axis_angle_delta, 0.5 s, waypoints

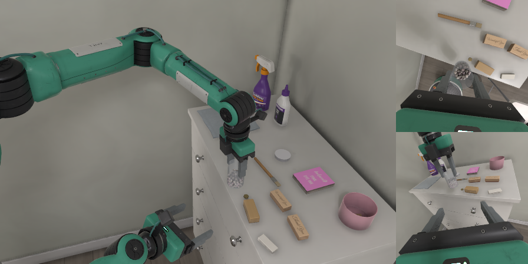R 532 332 1048, 26 90 -35, 95 -31 -10, 90. L 554 545 1069, 4 7 -100, 82 -57 -1, 51. Camera 784 -104 1715, -38 70 -61, 88 48 0

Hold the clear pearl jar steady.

right position: 1.0 6.7 -3.1; rotation: 0.55 -0.60 0.59 12.6; gripper: 8.6
left position: -0.4 -10.8 -0.1; rotation: -0.95 0.18 -0.25 0.3; gripper: 4.1
